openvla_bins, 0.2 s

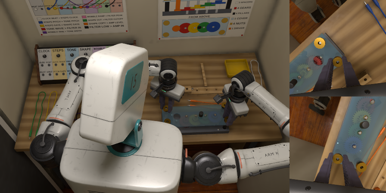R 344 94 1244, 3 57 82, -22 -80 56, 27. L 93 48 1285, 3 57 82, -86 -41 31, 25. Base. Camera 1178, -3 -57 -82

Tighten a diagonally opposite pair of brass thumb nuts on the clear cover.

128 128 128 130 172 192 83 128 128 128 130 172 193 72 128 128 128
